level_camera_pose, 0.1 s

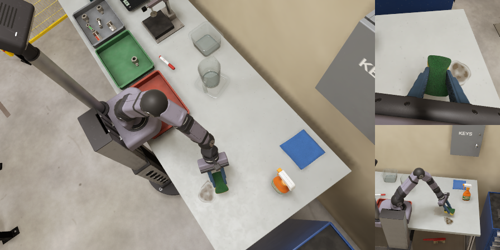R -40 1222 144, 15 84 -52, -96 0 -27, 42. Camera 1292, -15 93 34, 99 16 0
R490806286515584448404500473042

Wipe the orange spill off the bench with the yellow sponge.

R492806272525583451411500455040
